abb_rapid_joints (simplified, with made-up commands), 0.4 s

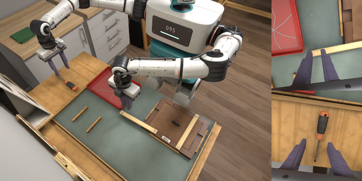R joints 110 56 -108 73 -79 91 -74, 525 -427 110, 0 0 -100, 100 -1 0, 54. L joints 108 6 -105 74 111 -84 64, 493 -4 103, -1 1 -100, -1 100 1, 22. Torso joints 377. Base. Camera 800 295 798, -46 -37 -81, -59 80 -2
T_ROB_R: MoveAbsJ [109.5,56.2,-108.3,73.4,-79.3,91.0,-73.8], v10, fine, tool0;
T_ROB_R: g_MoveTo 54.4;
T_ROB_L: MoveAbsJ [107.5,6.1,-104.8,73.5,110.9,-83.7,64.2], v10, fine, tool0;
T_ROB_L: g_MoveTo 22.0;
Set_torso [376.9];
Set_base [0.0,0.0,0.0];

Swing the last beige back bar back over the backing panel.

T_ROB_R: MoveAbsJ [109.5,56.2,-108.2,73.4,-79.2,91.1,-73.9], v10, fine, tool0;
T_ROB_L: MoveAbsJ [106.1,1.1,-104.2,65.6,110.3,-84.6,61.8], v80, fine, tool0;
